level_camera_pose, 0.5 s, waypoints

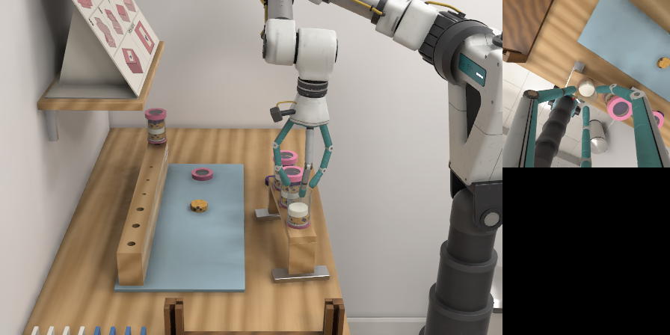R 112 671 1310, -6 100 0, -4 0 100, 46, tips 0 -30 200, 25 14 199, -25 14 200. Base. Camera 868, 1 43 90, 100 -1 0
R528668578494600500496500600046t500500500i500500500m500500500 B500500500

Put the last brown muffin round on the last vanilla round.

R527664578494600500496500600056t500495500i505503500m496503500
